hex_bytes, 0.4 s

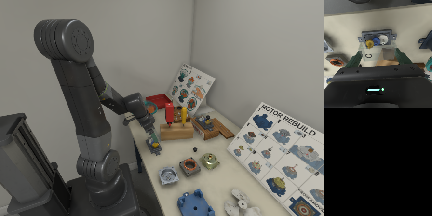R -65 561 651, 29 95 12, -39 0 92, 96. Base. Camera 649, -1 52 85, 100 2 0

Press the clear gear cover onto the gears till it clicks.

85E804939800800800377800800800
